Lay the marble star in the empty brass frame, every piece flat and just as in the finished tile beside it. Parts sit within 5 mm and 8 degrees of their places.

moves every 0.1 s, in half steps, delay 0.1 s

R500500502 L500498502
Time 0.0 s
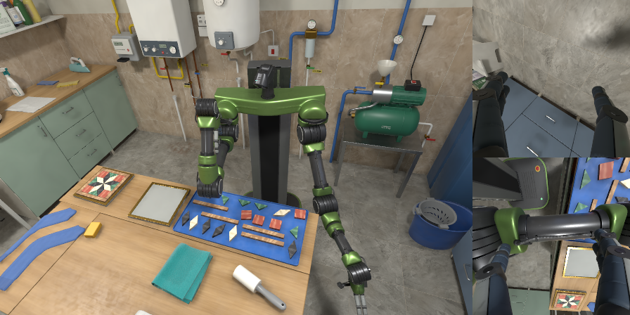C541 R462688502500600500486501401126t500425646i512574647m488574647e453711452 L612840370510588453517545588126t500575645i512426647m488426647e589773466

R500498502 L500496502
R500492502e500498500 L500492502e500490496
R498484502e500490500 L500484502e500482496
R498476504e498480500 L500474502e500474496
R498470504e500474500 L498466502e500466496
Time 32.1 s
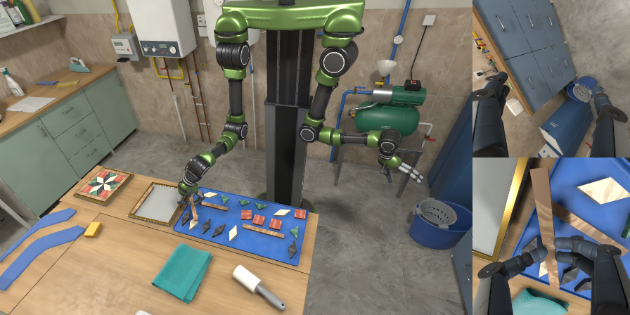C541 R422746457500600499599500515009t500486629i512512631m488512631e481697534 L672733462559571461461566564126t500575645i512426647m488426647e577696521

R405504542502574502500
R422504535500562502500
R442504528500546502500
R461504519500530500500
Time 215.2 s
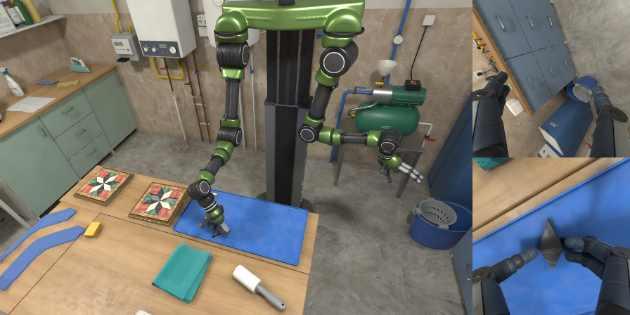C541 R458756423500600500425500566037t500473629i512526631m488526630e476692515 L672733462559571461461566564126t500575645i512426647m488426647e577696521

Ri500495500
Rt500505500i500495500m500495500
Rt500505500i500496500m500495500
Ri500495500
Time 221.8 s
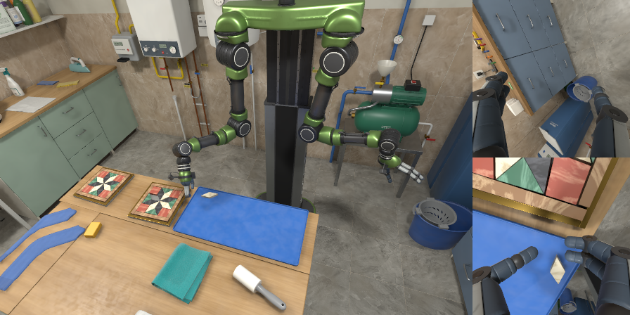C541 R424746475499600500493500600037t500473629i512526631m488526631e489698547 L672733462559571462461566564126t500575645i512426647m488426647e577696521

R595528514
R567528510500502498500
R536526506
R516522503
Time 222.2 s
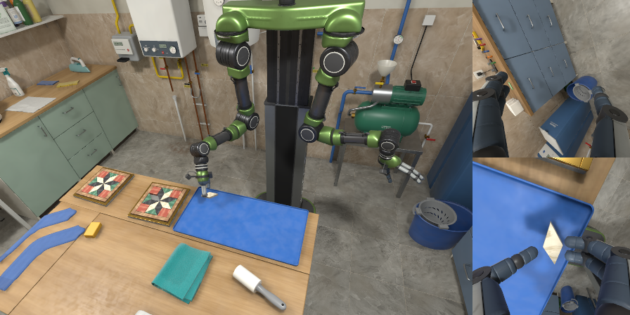C541 R443751477500600500495500600037t500473629i512526631m488526631e500696559 L672733463559571461461566564126t500575645i512426647m488426647e577696521

hold
R502508502
hold
hold
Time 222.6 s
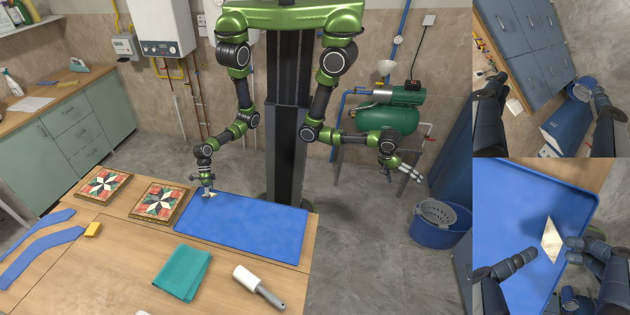C541 R444753477500600500495500600037t500473629i512526631m488526631e500696560 L672733462559571461461566564126t500575645i512426647m488426647e577696521

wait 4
R498500500
hold
hold
hold
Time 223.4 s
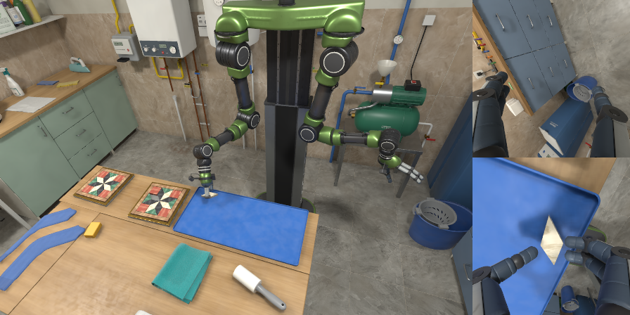C541 R444753477500600500495500600037t500473629i512526631m488526631e500696560 L672733462559571461461566564126t500575645i512426647m488426647e577696521

R498508502
R496516500
R496516500
hold
R500504502
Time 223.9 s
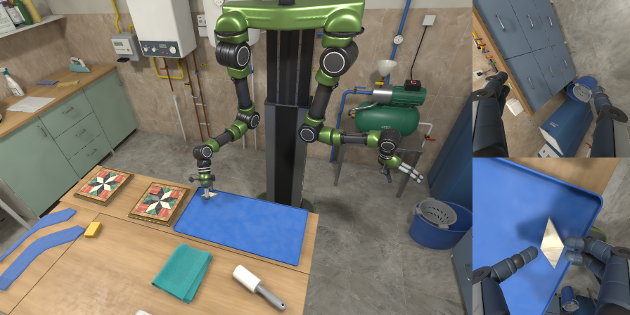C541 R443755477500600500495500600037t500473629i512526631m488526631e500696559 L672733462559571461461566564126t500575645i512426647m488426647e577696521

hold
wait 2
Rt500504500i500496500m500496500
Rt500505500i500495500m500495500
Ri500495500m500495500
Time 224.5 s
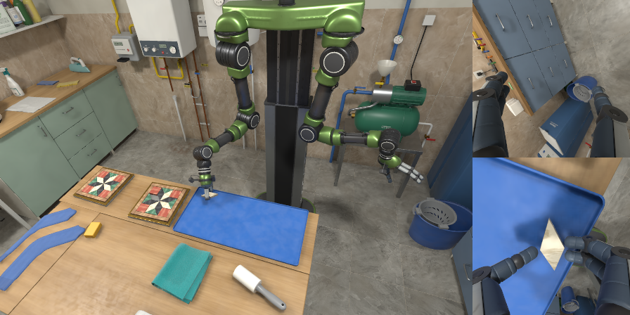C541 R443756477500600500495500600035t500473629i512526631m488526631e500696559 L672733462559571461461566564126t500575645i512426647m488426647e577696521

Rt500505500i500495500m500495500
Rt500505500i500495500m500495500
Rt500505500i500495500m500495500
Rt500501500i500499500m500499499
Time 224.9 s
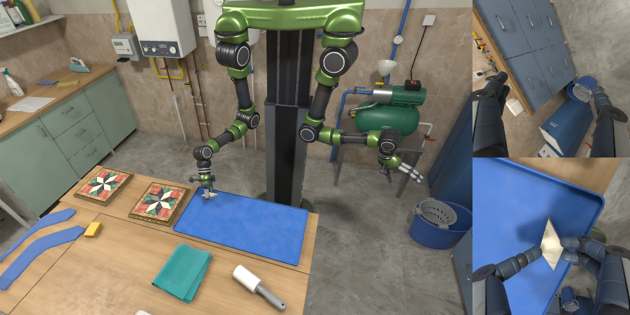C541 R443756477500600500495500600023t500480629i512520631m488520631e500696559 L672733462559571461461566564126t500575645i512426647m488426647e577696521

Rt500503498i500498498m500497498
Rt500506497i500495497m500494497
Rt500508496i500494497m500493497
Rt500508496
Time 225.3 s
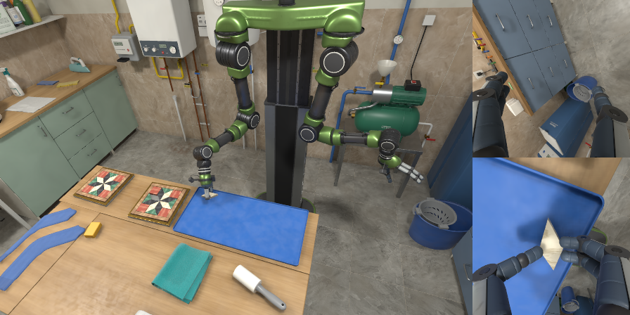C541 R443755477500600500495500600023t500480629i512520631m488520631e500696559 L672733462559571461461566564126t500575645i512426647m488426647e577696521

R500496502i500493497m500492497
R500490502
R500478500
R498468500
R488466501500504500500
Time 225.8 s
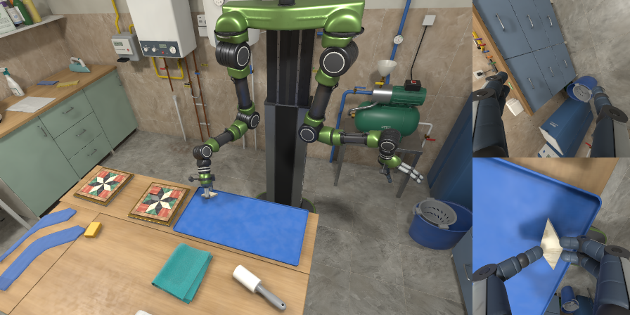C541 R444754477500600500495500600023t500480629i512520631m488520631e500696559 L672733462559571461461566564126t500575645i512426647m488426647e577696521

R472468502500508500500
R446470502500516500500
R420468501500524500500
R392474501500532500500
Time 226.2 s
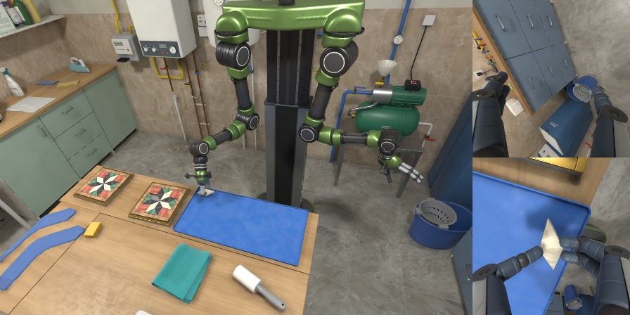C541 R438748477500600500501500600023t500480629i512520631m488520631e499697557 L672733463559571461461566564126t500575645i512426647m488426647e577696521

R372482503500538500500
R360492503500542500500
R354494504500544502500
R352496504500544502500
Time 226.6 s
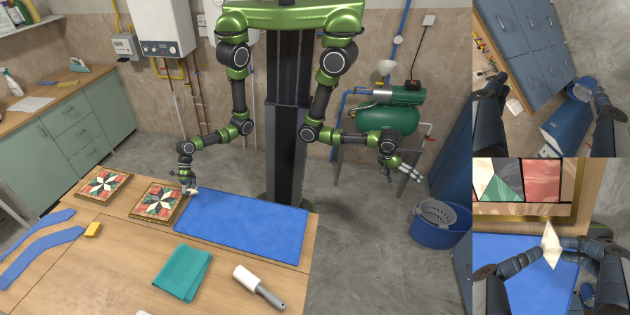C541 R418746477501600500522500598023t500480629i512519631m488520631e490698548 L672733462559571461461566564126t500575645i512426647m488426647e577696521

R352498502500544502500
R354498502500544502500
R356500502500544502500
R368502503500540502500
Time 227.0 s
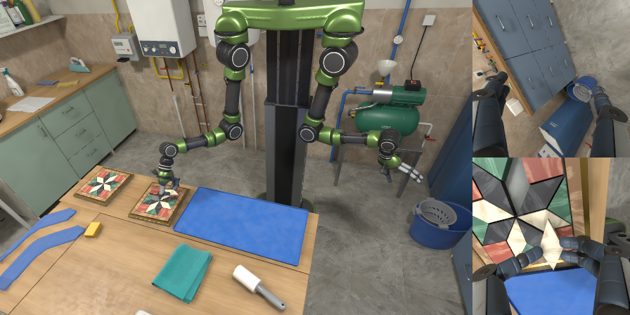C541 R393746477501600500546500589023t500480629i512519631m488520631e476697539 L672733462559571461461566564126t500575645i512426647m488426647e577696521

R384506504500536502500
R410506504500528502500
R436506502500520502500
R464508502
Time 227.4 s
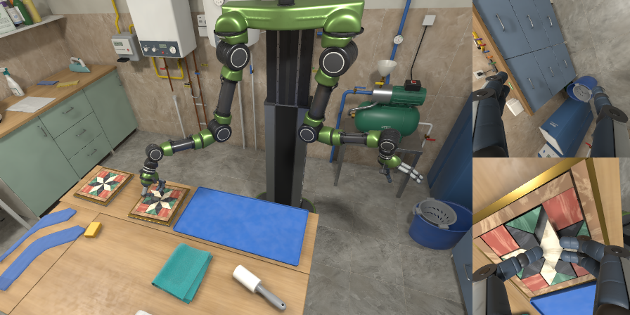C541 R374747477501600500562499578023t500480629i512519631m488520631e462693533 L672733462559571461461566564126t500575645i512426647m488426647e577696521

R484510501
hold
hold
hold
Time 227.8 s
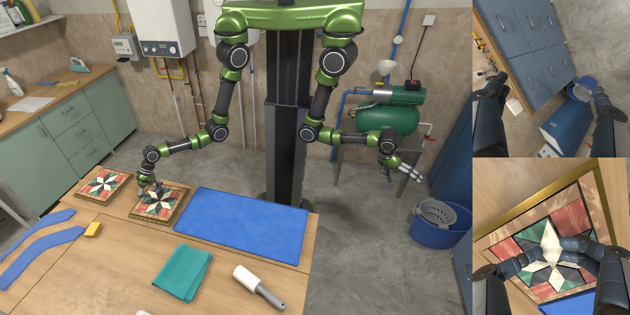C541 R371749477500600500565500576023t500480629i512519631m488520631e459692531 L672733462559571461461566564126t500575645i512426647m488426647e577696521

hold
hold
R504498502
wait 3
R504498502
R506500504498502500500
hold
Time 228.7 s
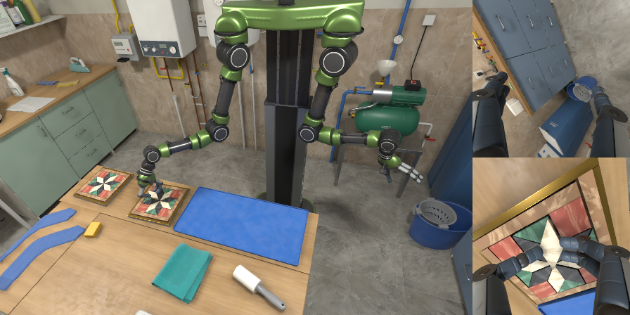C541 R371749478500600500565500576023t500480629i512519631m488520631e459692531 L672733462559571461461566564126t500575645i512426647m488426647e577696521

R504502502
R502506502500500500500
R502512502
R500514502
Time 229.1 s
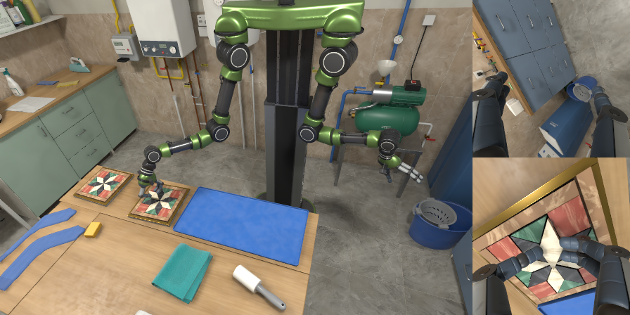C541 R372750478500600500565500576023t500480629i512519631m488520631e460692532 L672733462559571461461566564126t500575645i512426647m488426647e577696521

R500514502
hold
R502504502
hold
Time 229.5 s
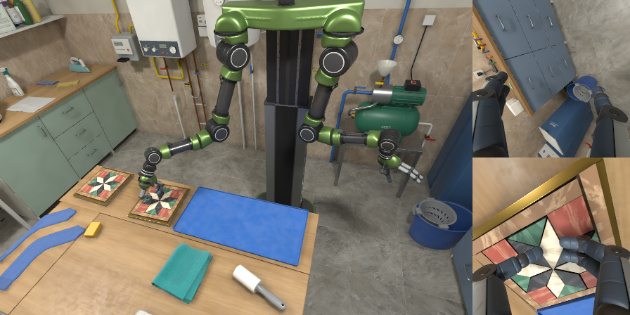C541 R372752478500600500565500576023t500480629i512519631m488520631e460692532 L672733462559571461461566564126t500575645i512426647m488426647e577696521

hold
R502496500t500504498i500497499m500496498
R502492500t500499500i500499500m500499500
R502486502t500498500i500502500m500502500
R502478502t500497500i500503500m500503500
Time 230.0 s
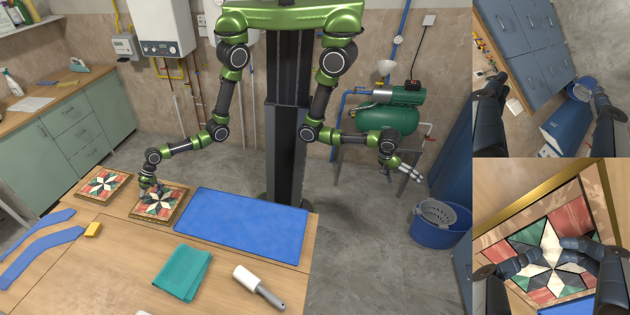C541 R372752478500600500565500576023t500480629i512519631m488520631e460692532 L672733462559571461461566564126t500575645i512426647m488426647e577696521

R509474507t500494500i500507500m500507500
R519468513t500486504i500514503m500514503
R538460522t500484508i500516507m500515507
R554448532i500512507
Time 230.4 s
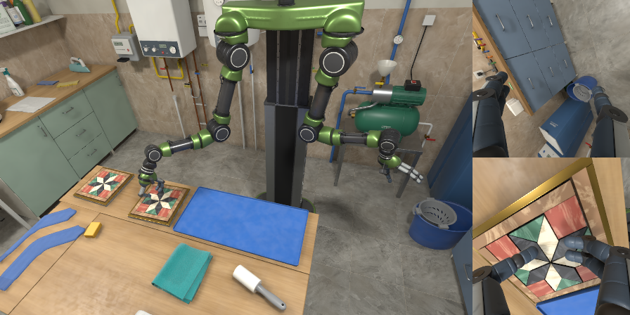C541 R373748479500600500565500576042t500470631i512529633m488530633e461693532 L672733462559571461461566564126t500575645i512426647m488426647e577696521

R573434541
R583420549
R590414552
R590412554
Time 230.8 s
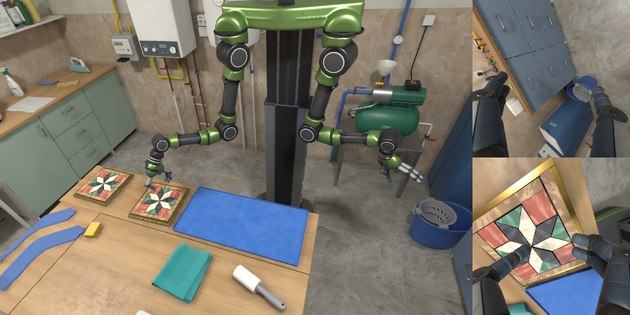C541 R386735486499600499565501576060t500461637i512538639m488538638e473696539 L672733463559571461461566564126t500575645i512426647m488426647e577696521

R586418550
R575428545
R559444536
R542460525
